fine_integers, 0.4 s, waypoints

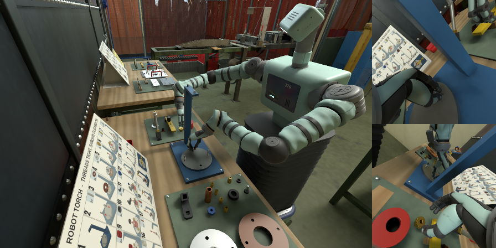R 518 -263 66, 0 1 -100, 33 94 0, 37, tips 13 14 104, 20 64 105, 5 64 105. L 522 -48 43, 10 -1 -100, -99 7 -10, 0, tips 12 -33 104, 20 -44 104, 4 -47 105. Base. Camera 781 569 624, -28 -79 -55, -95 32 1
51823,-26304,6611,-5251,-30966,-80,3704,1267,1437,10426,1969,6415,10542,539,6387,10519,52161,-4830,4254,-20936,22538,-1103,0,1200,-3274,10360,1966,-4366,10419,428,-4678,10486,0,0,0

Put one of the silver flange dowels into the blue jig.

51850,-26273,6636,-5251,-30965,-61,3686,1281,1518,10459,1964,6323,10552,536,6372,10528,52190,-4807,4177,-20939,22537,-1103,523,1157,-2948,10387,1991,-4674,10406,420,-5036,10518,8,-17,-3
